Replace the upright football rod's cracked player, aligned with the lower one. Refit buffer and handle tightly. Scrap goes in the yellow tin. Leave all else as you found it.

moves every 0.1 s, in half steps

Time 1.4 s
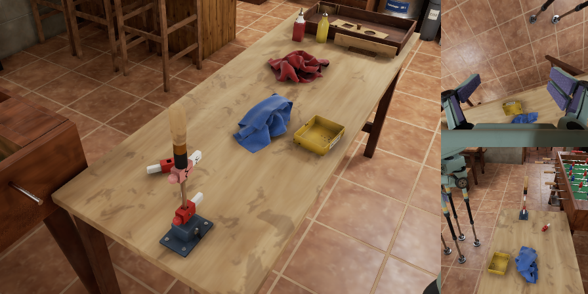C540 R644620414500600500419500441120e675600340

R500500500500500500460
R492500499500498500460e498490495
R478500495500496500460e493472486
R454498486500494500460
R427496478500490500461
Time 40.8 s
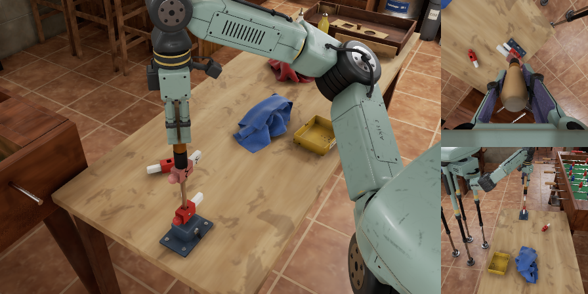C540 R483617409500600500525500403031e564593423

R500500500500388500500e500498500
R500500500500388500500e501496498
R500500500501388498500e497502501
R500500500500388500500e497502501
R500500500500388500500e501494498
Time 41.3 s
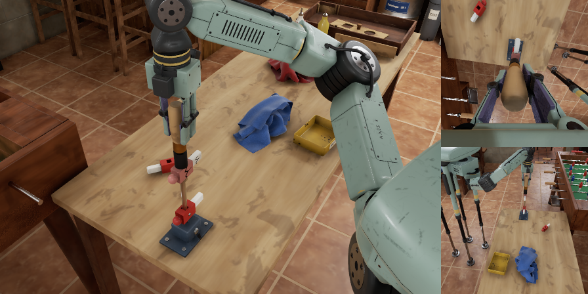C540 R483617409500600500591500458031e564593423

R500502500500388500500e500502500
R500502500500390500500e500500500
R500502500500390500500e497502501
R500502500500386500500e503496499
R500502500500388500500e497504501
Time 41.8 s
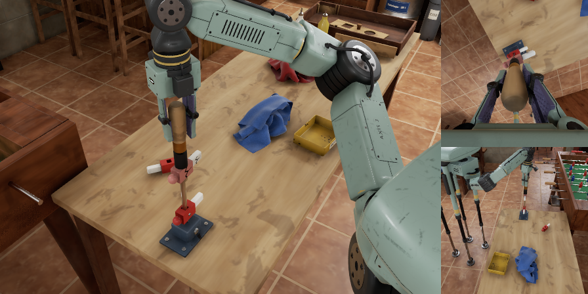C540 R483617409500600500578500562031e564593423

R500502500500386500500e500500500
R500502500500388500500e494510504
R500502500500386500500
R499500502500412500500e485524509
R499494502500456500500
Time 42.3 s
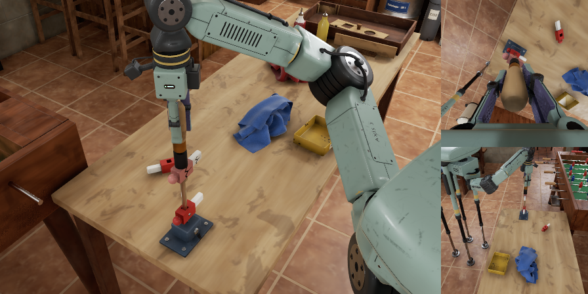C540 R483617409500600500502500600031e562597424

R500492500
hold
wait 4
R501498498
hold
hold
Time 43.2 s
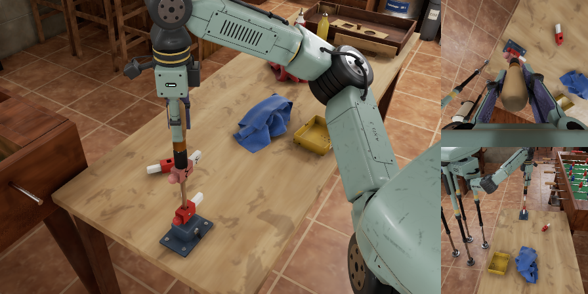C540 R483616409500600500501500600031e562596424

hold
R500488500e501486494
R500474500e503474488
R507462499e509464484
R516460498500502500500e516464485
R543472497500508500500e542474490
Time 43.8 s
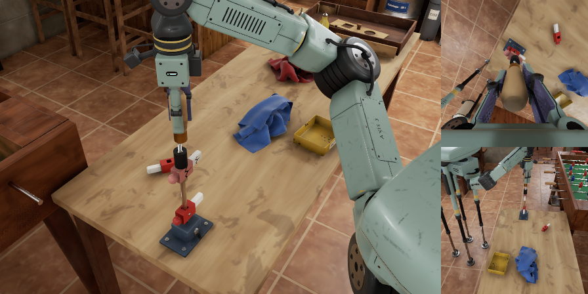C540 R484609409500600500501500600031e564590421

R570488496500516500500e567490497
R594500496500522500500e590504499
R605510495498524499500e602512498
R608532494499524497500e607524496
R599554494499524497500e603536496
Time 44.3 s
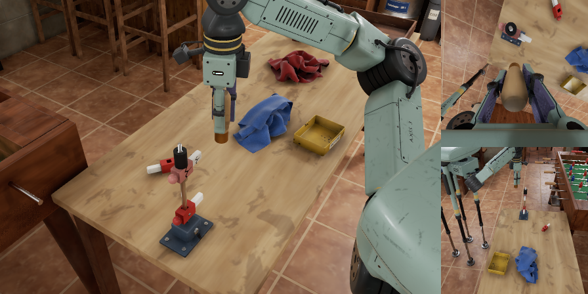C540 R507611408499600501519500598031e587591420

R572580495499522497500e584548499
R546598496498518499500e574536492
R527610499498516499500e563524487
R515610500500516500500e545526492
R509612500500516500500e535540500
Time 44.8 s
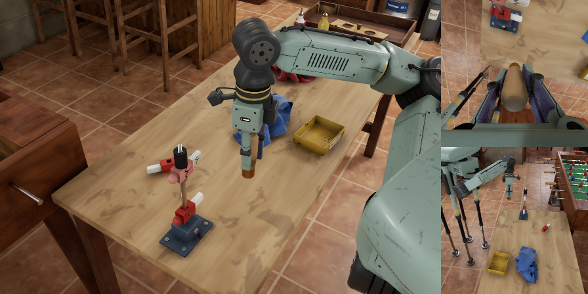C540 R519632407500600500534500594031e604600418

R507614499500516500500e524546504
R509612500500516500500e524548504
R510612498500516500500e520548505
R509612500501516503500e519550502
R507608499501514503500e514548502
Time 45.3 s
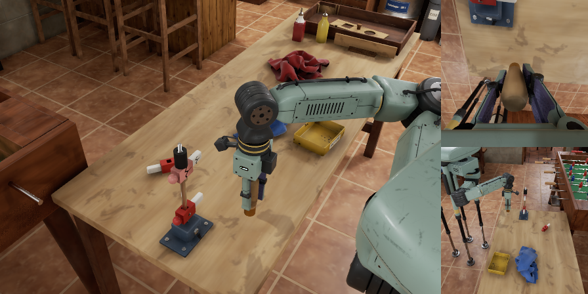C540 R521666407500600500548500588031e610612419

R504592500500508500500e506544505
R503580499e502536505
R500554500
R500536500
R500520500
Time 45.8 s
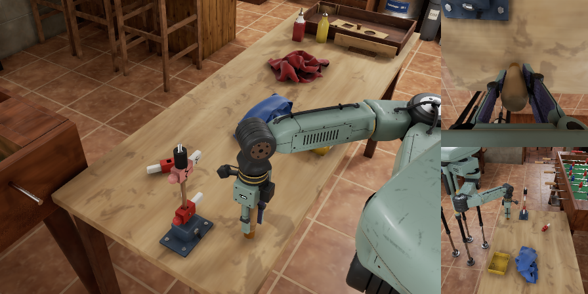C540 R521684407501600500552500586031e610621420

R500516500
hold
hold
hold
R500500500500500500521
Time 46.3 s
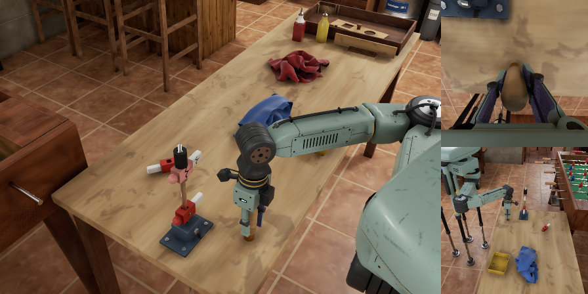C540 R521686407500600500551500586031e611622421

hold
hold
hold
hold
hold
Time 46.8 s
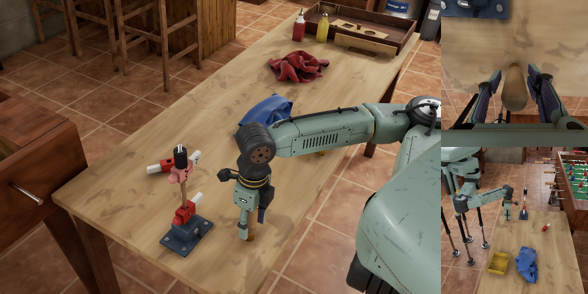C540 R521686407500600500551500586052e611622421

R500494500
R501482498
R500460500
R500436500e504466495
R500414500e501456494
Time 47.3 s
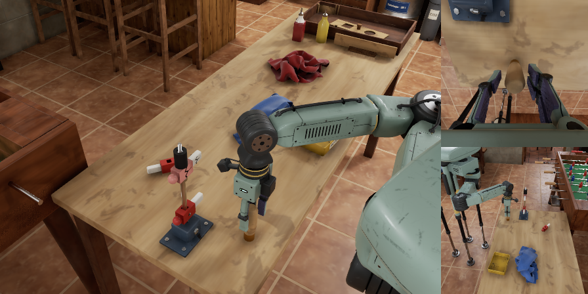C540 R522676407500600500551500586052e611619420

R500398500e500446491
R497392501500506500493e493446490
R493390501500514500500e489442491
R489390500500520500500e483438490
R488392501498522499500e482436487
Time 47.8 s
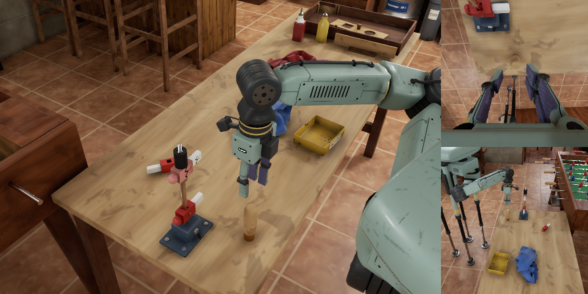C540 R520648407500600501560500580045e609604417

R487388501498524499500e478436486
R484390502500524500500e474436484
R473398501500524500500e465434484
R454404504500524500500e447432487
R432424504500524500500e421456504
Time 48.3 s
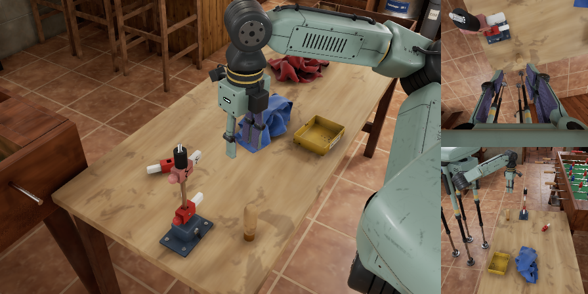C540 R513622407500600500575500566045e601588414

R409446507500524500500e398474517
R397468508500524500500e385494525
R394484507500524500500e384500522
R406500504500520500500e405500512
R423512505502516501500e428496503
